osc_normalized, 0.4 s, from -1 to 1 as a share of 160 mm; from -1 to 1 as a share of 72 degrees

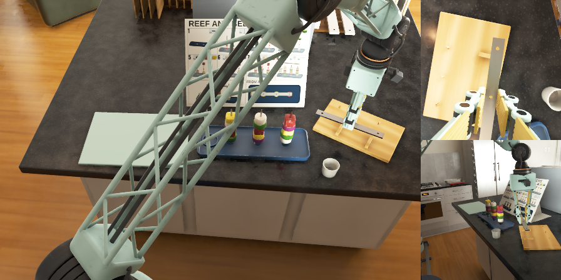R 679 -608 100, 1 -1 -100, -91 42 -2, 22. Camera -220 -251 1018, 65 6 -76, 9 -100 -1

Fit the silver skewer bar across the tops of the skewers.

[-0.064, 0.447, 0.388, -0.003, 0.001, 0.112, 1.00]
